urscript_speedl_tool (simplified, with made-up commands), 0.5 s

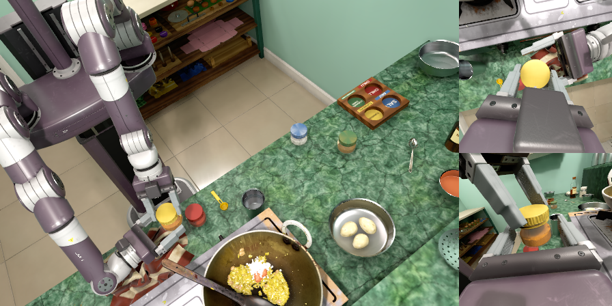R -309 856 424, 72 1 69, 69 0 -72, 86. L -309 819 429, 9 90 -42, -98 0 -21, 57. Base. Camera 1050, -13 80 59, 99 16 0

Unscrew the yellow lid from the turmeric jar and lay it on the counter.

right: speedl(in_tool([-0.005, -0.003, 0.023, 0.00, 0.00, 0.00]), a=5)
right: rq_move(22)
left: speedl(in_tool([0.000, -0.001, 0.000, 0.00, 0.00, 0.00]), a=5)
left: rq_move(127)
set_base([0.000, 0.000, 0.000])
